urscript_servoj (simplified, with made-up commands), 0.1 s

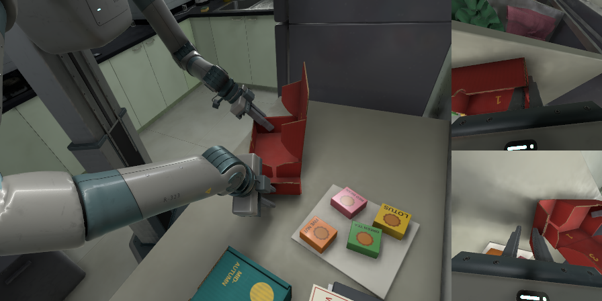R joints 35 61 -76 104 61 -33 52, 502 -292 52, 29 42 -86, 7 89 46, 29. L joints 11 18 -58 107 -14 -75 59, 510 48 34, 63 -4 -77, 7 100 1, 9. Torso joints 915. Base. Camera 524 -706 585, -19 74 -65, 98 10 -18
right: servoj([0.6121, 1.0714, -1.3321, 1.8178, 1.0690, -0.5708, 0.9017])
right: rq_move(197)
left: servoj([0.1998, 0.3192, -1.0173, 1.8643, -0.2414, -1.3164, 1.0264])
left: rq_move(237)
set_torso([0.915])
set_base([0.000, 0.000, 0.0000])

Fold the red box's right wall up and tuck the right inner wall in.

right: servoj([0.6231, 1.0498, -1.2986, 1.8939, 1.0919, -0.5769, 0.9525])
right: rq_move(183)
left: servoj([0.2014, 0.3157, -1.0174, 1.8587, -0.2380, -1.3187, 1.0256])
left: rq_move(241)
set_base([0.000, 0.000, 0.0001])
